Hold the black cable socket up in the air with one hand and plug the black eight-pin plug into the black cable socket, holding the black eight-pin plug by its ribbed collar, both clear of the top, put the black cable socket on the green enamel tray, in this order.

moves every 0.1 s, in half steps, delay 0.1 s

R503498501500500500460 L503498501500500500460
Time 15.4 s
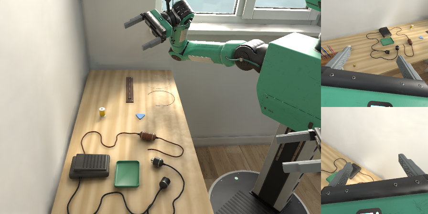C535 R481578471419528449442462572110e534627566 L576601355411540520529519594110e689636309

R504500494498496501460 L495506509500500500460
R504504480496490502468 L484518519501500497460
R504510467496480502500 L469532533501502493481
R504516454495472504500 L455544546499502489500
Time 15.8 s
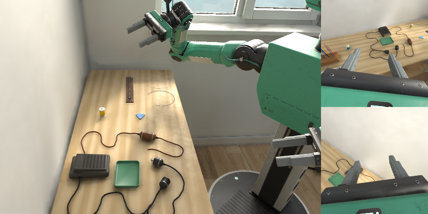C535 R481579469421526444438463569066e534628566 L573603357411542520530518594066e686637309

R505520446494466505500 L447552556499502489500
R507522441494462505500 L442554563500502487500
R511522439496462506500 L440554564500500487500
R512522441497462508500 L441552566500500487500
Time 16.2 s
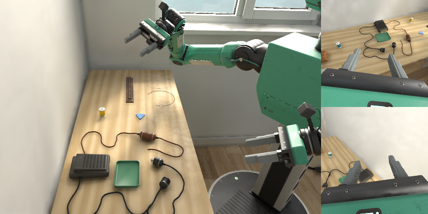C535 R482583457437522426424463553066e535633565 L561614369416550522533515593066e670642312

R514522445497460508500 L441552566500502487500
R514522447497460508500e496488502 L440552564500502487500
R514522447499460507500e490476503 L440554564500502487500
R517524448502460508500 L442554563500502487500
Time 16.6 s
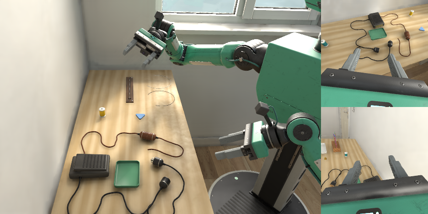C535 R484589445459518411414459531066e535633565 L547626382421558522535511593066e651645319

R518524449502460508500 L441556562501502488500
R519522451503462510500 L443558561501502488500
R520522453505462511500 L444560560501502488500
R519524456505462511500 L447562556501500488500
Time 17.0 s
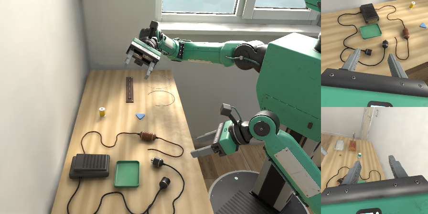C535 R486594435484519403412453506066e531628563 L534639396428565524537507593066e636649328

R520526457507462510500 L449568555501500488500
R522528458507462510500 L449572555499502489500
R522526458508462512500 L450574553499502489500
R521528461509464514500 L453574549500502491500
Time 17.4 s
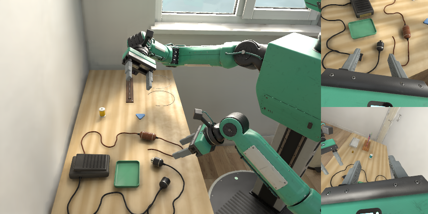C535 R489601426509523403417447480066e524631553 L522654408434571525538504592066e625652339

R520526464511466513500 L459572544500500491500
R520526468510468511500 L467566538501500493500
R517522474510472511500 L474552530502500495500
R514518482509480509500 L484534519500500496500
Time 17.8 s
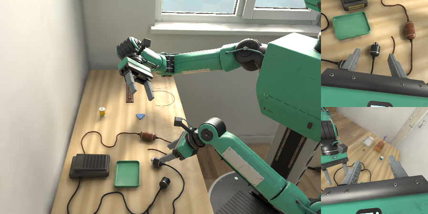C535 R492607419529531410430443457066e517637538 L513669417439575525539501592066e618656349

R510508489504488505500 L492518511
R507502497501494502500
hold
hold
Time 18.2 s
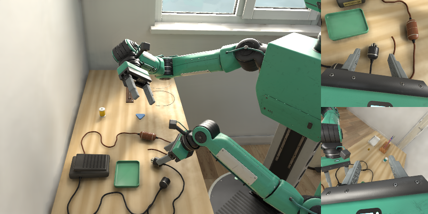C535 R494609417536535413436442450066e514638532 L511673419440576525539500592066e616657352

R502498499
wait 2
R504496500 L504496500
hold
R504496500
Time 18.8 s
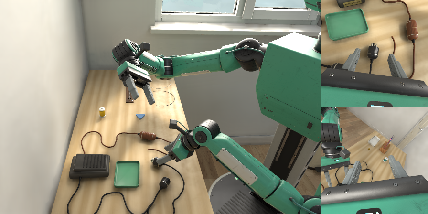C535 R494609417535535413435442450066e514638532 L512672419440576525539500592066e616657352

hold
hold
R506502495504494503500 L496508502
R510510489505488506500 L490520503500502500500
R513518481509480509500 L488534503
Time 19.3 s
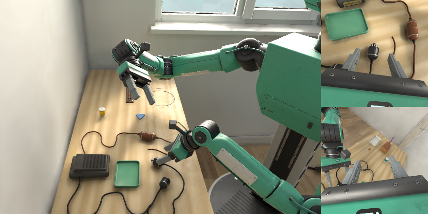C535 R494609416537537415438442448066e514638531 L511674419440576525539500592066e616657353

R516524479510474511500 L488538503
R518526478512472512500 L494534505
R517528481512472512500 L497526504
R515520484510478511500 L500516500
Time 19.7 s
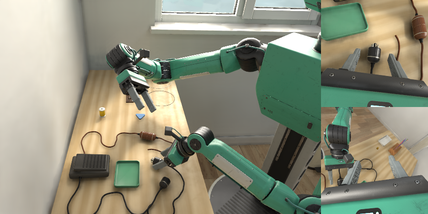C535 R497615412549546426453442433066e511638522 L508681420441576526540500592066e616659355

R512514488508484507500 L500506500
R506506495504492505500 L503500501
hold
R503498501
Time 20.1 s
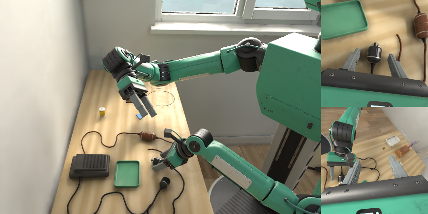C535 R498618410554552433462444426066e509637515 L508683420440576526540500592066e617660356

L502498499500500500460
L502498499500500500460
L502498499501500502460
L503496501501500502466
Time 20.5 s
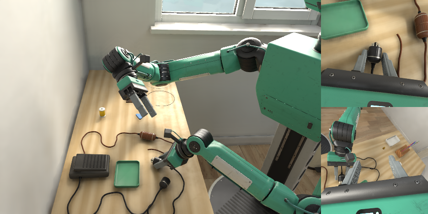C535 R498618410554552433462444426066e509637515 L508683420440576526540500592031e617660356

L503498501500500500500
hold
hold
hold
R506504495504494503500 L509480491503502505500
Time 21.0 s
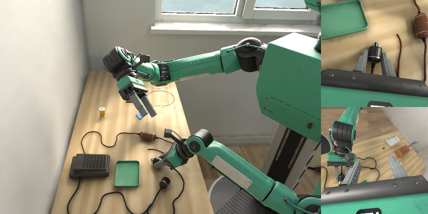C535 R498618410553552433462444427066e509637515 L508683420440576526540500592031e617660356

R509512491505486506500 L519462480507504510500
R515520484510480511500 L530446461512508516500
R517528481512474512500 L539436448514512520500
R517532481516470515500 L550436438513514518500
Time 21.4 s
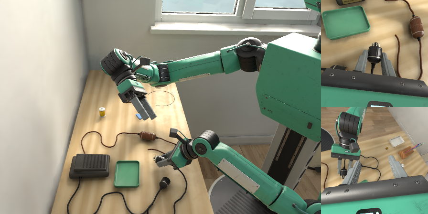C535 R499621408557556440471445422066e508637510 L511677416436571531542499591031e622661350

R516534483516470515500 L556444431513516514500
R516536483516470515500e487468453 L559452425509518505500
R516536483519468516500e485456460 L560458422502520495500
R515536486519468516500e485448463 L557462429495518485500
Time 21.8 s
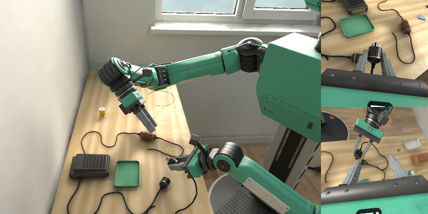C535 R502629404562568460494453412066e505633500 L522665401434561544552496585031e636659335

R515538486518468514500e486450458 L548466439493516481500
R514538487518468514500e489450454 L536472459492512484500
R515540486518468514500e493452452 L525480473494508487500
R515540489516470515500e494452450 L514488487497504493500
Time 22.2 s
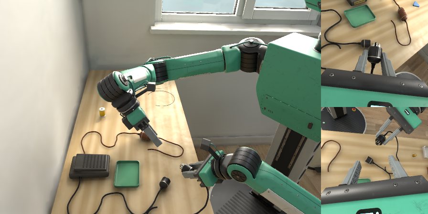C535 R505637401561578485520466408066e502622492 L532658389446569548561493579031e641649325

R514540487515470513500e497454448
R512540488517468512500e501456442 L502498499
R512542488518468509500e505456436
R512542488517466507500e509460431
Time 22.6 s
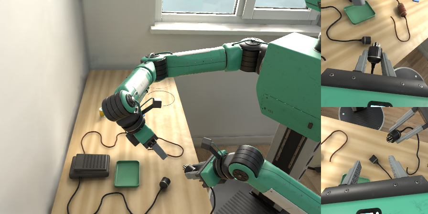C535 R507647398555583508544480412066e501612482 L533657387449572548563492578031e641646323

R514544487517466507500e514464427
R511546486515466508500e518472427
R511546486514466507500e522474425
R510548484514466502500e528482420
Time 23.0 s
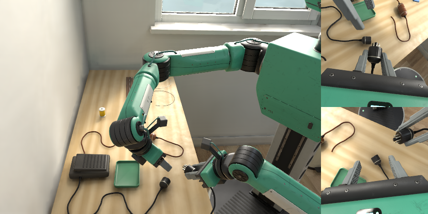C535 R509657395546583531565492424066e504605468 L533657387449572548562492578031e641646323

R508550485515466499500e532496418 Le498500501
R508546485513468498500e534504424
R507542488511472499500e532516433
R504528489506480499500e526516452
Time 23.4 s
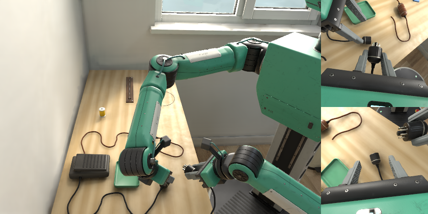C535 R511668391536579550582499442066e510603452 L533657387449572548562492578031e641646323

R504520494504486498500
hold
R503502501
hold
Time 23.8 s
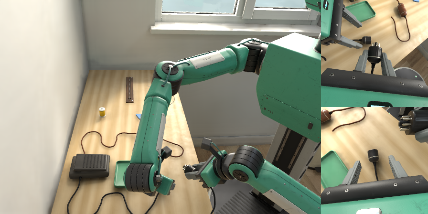C535 R511672389531576556587500452066e513605446 L533657387449571548562492578031e641646323

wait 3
R502500504 L501500502
hold
hold
L501498502
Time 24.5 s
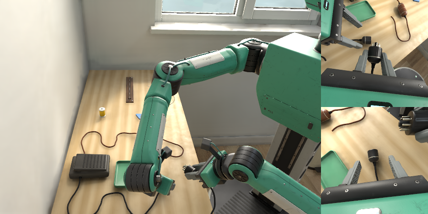C535 R511673390531577556587500451066e513605446 L533657387449572548562492578031e641647323

hold
R502500504
R504510509
R505522515500498500500
R507534519
R506540517500498500500
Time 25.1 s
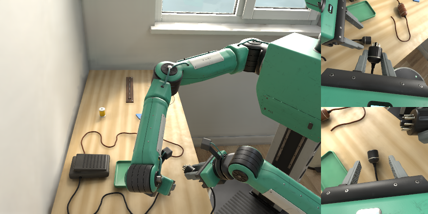C535 R512675391531577556588500452066e512606447 L533657387449571548562492578031e641647323

R506536513
R504528509
R503516505
R501508502
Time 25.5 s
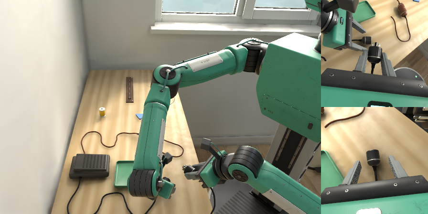C535 R513683394531576557588500453066e512610449 L533657387449572548562492578031e641647323

hold
hold
R503498501500500500460
R503498501500500500460
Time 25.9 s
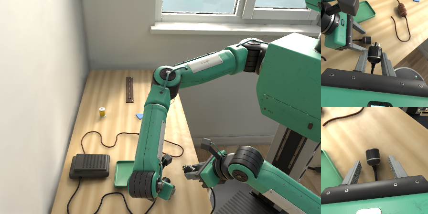C535 R512684394531576557588500453066e512611449 L533657387449572548562492578031e641647323

R503498501500500500460
R501498502500500500460
hold
hold
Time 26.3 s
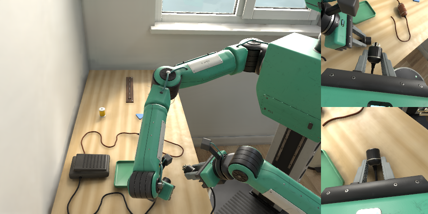C535 R512684394531576557588500453030e512611448 L533657387449572548562492578031e641647323

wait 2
R502490504499506498500
R502484504501514497500
R500476504502522495500
R500472504504528489500
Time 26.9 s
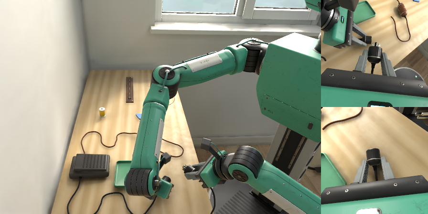C535 R512682394535576555585499447030e512611450 L533657387449572548562492578031e641647323

R500470504503532488500
R501472506504536489500
R501476506504536489500
R501476506504536489500
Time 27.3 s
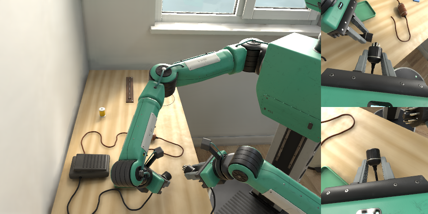C535 R512677395553571546569494428030e510611454 L533657387449571548562492578031e641647323

R501478506503534488500
R502480508506536488500e491504527
R503484507506536488500
R503484507504536489500
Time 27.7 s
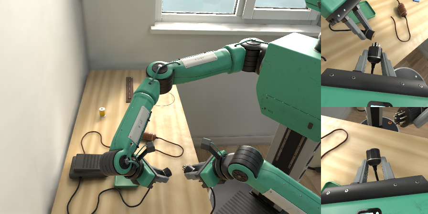C535 R512673396570564532548492412030e507612461 L533657387449572548562492578031e641646323

R503486507503534488500 L503498501
R504486509503534488500
R505488506504536489500
R506488508504536489500
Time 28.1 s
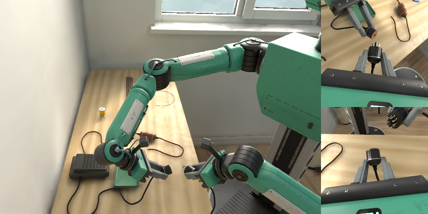C535 R512670397581557514523491403030e504614470 L533657387449572548562492578031e641646324

R506490508505536487500
R506490508505536487500
R505490506504534489500e494502552
R505490506504534489500
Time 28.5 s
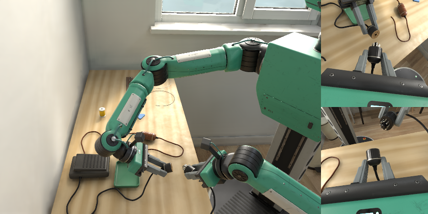C535 R513668399587549494497494400030e502616482 L533657387449572548562492578031e641646324

R508490507504536489500
R510490506505536487500
R510488506505534487500
R510488506503536488500
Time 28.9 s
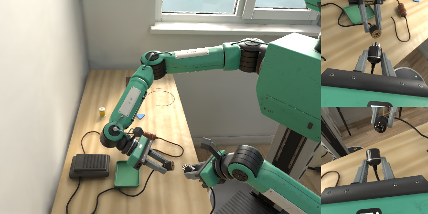C535 R514667400587542473471498404030e501616495 L533657387449572548563492578031e641647323

R510486506504536489500
R510486506504534489500 L503498501
R509486505504532489500e505496548
R509488505502528490500
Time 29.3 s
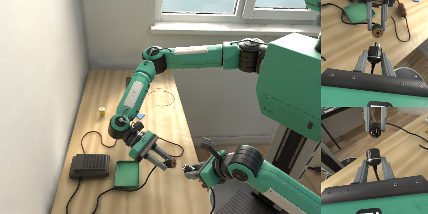C535 R516664401580537453448504414030e502617509 L533657387449572548562492578031e641647323

R508490503501520493500
R507492501502514495500
hold
hold
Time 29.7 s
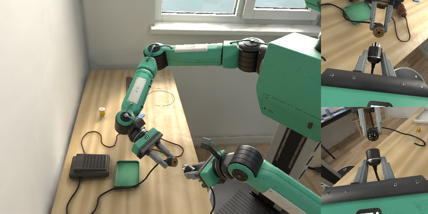C535 R516663402575533443437508423030e503616517 L533657387449572548562492578031e641646324

hold
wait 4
R505494497505500497500 L504496498495502504500
R505492497513500494500 L503492496489506510500
R508490498521498488500 L501490497483508515500
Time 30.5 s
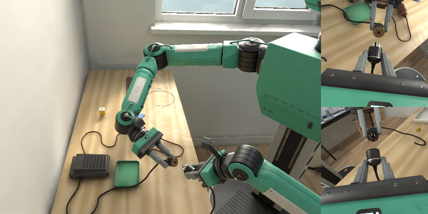C535 R517662401576533444437511423030e503616517 L533657387448572547563495577031e641646323

R509488500526498485500 L500490496478508519500
R508486498530498484500 L500488496475510523500
R510484497532498483500 L500486496474512524500
R512482497532498483500e493480468 L498488496474512524500
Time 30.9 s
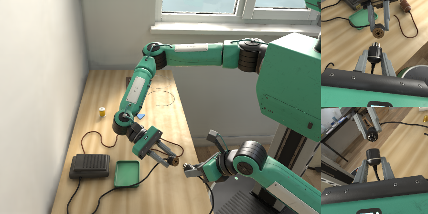C535 R518660401580535451441533426030e502614513 L533655386441571539568517572031e642645322

R510482497532500483500 L498488496474512524500
R509482496533498482500 L499488494475512523500
R509484496533498482500 L500486496475512523500
R509482496532498483500 L500488496474510524500
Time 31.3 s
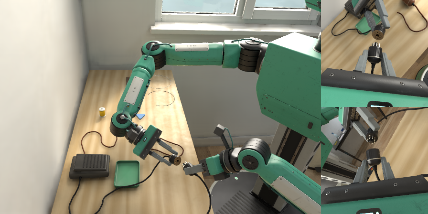C535 R520657400586533461448557436030e501610507 L532653385433567532569541560031e644643320

R510482497532498483500 L500486496474510525500
R510482497532498483500 L498486496474512525500
R509482496532498483500 L500488496474512524500
R509482496532498483500e499492465 L500488496474512524500
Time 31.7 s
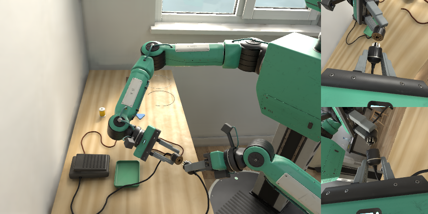C535 R521654400590530469458576451030e500608501 L531650384423559526563563544031e646643319

R509482496532498483500e499490461 L499486498475510523500
R508482494530498484500 L499486498476510520500
R506484495524498486500 L501488497478510519500
R505490497517500490500 L501492497485506514500
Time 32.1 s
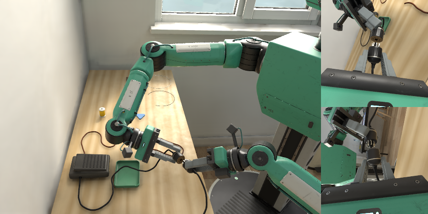C535 R522650398594524477470590469030e500606494 L530648383417551522555579527031e648642318

R504492500513500494500 L502494499491504509500
R504494500
hold
hold
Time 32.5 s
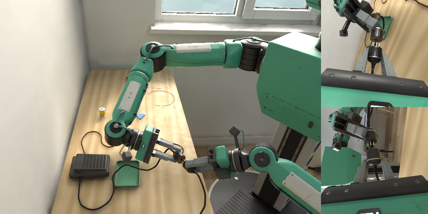C535 R523649398595522478473593476030e500606492 L530647383414547521551583521031e650642318

hold
hold
hold
hold
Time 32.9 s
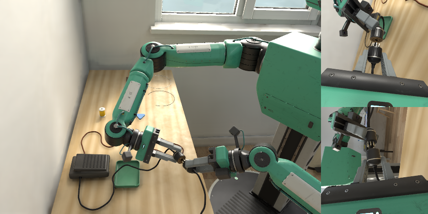C535 R523649398595522478473593476030e500606492 L530647383414547521551583521031e650642318

hold
hold
hold
hold
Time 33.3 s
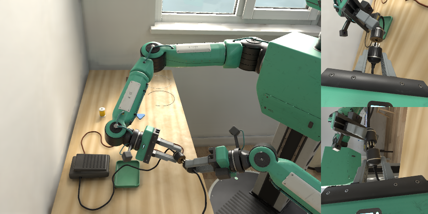C535 R523649398595522478473593476030e500606492 L530647383414547521551583521031e650642318

hold
hold
hold
hold
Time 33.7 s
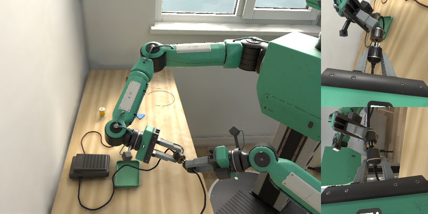C535 R523649398595522478473593476030e500606492 L530647383414547521551583521031e650642318

L500498500497498504500
L498500501
L496500506
L496500506498498501500
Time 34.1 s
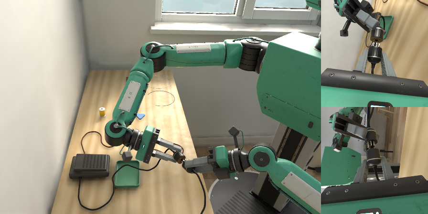C535 R523649398595522478473593476030e500606492 L529648383414546520550584520031e650643318

L499500507
L501498506
L500498504
L500498504
